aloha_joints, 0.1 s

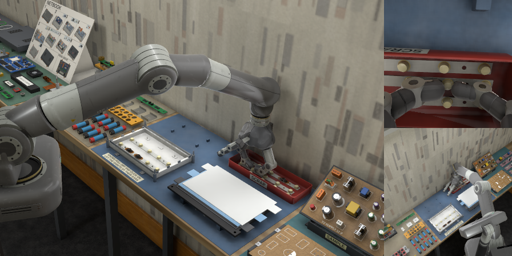R joints 4 62 25 60 -46 75 -119, 768 98 10, 0 -1 -100, -47 88 0, 7, tips 0 -16 157, 30 124 157, 0 14 160, -30 125 157. Torso joints 694. Base. Camera 222 -1080 899, 23 83 -50, 97 -25 3
[0.071, 1.074, 0.430, 1.043, -0.794, 1.306, -2.078, 0.05, 0.000, -0.016, 0.157, 0.030, 0.124, 0.157, 0.000, 0.014, 0.160, -0.030, 0.125, 0.157, 0.694, 0.000, 0.000, 0.000]

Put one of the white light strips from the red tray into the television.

[0.072, 1.080, 0.431, 1.041, -0.792, 1.307, -2.081, 0.04, 0.000, -0.019, 0.158, 0.030, 0.124, 0.157, 0.000, 0.011, 0.160, -0.030, 0.125, 0.157, 0.694, 0.000, 0.000, 0.000]
